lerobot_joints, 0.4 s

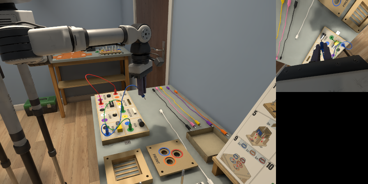R joints 88 104 -87 107 -78 88 65, 643 -263 990, 2 -3 -100, -71 -71 1, 12. Torso joints 644. Base. Camera 455 -869 1285, 25 87 -43, 96 -28 -3
{"j1.pos": 87.6, "j2.pos": 103.9, "j3.pos": -87.1, "j4.pos": 107.3, "j5.pos": -77.6, "j6.pos": 88.3, "j7.pos": 64.8, "grip.pos": 11, "t1.pos": 644.2, "forward.pos": 0.0, "left.pos": 0.0, "turn_left.pos": 0.0}

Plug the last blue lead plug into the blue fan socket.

{"j1.pos": 86.2, "j2.pos": 100.8, "j3.pos": -89.0, "j4.pos": 102.8, "j5.pos": -67.5, "j6.pos": 97.1, "j7.pos": 55.5, "grip.pos": 0, "t1.pos": 644.2, "forward.pos": 0.0, "left.pos": 0.0, "turn_left.pos": 0.0}
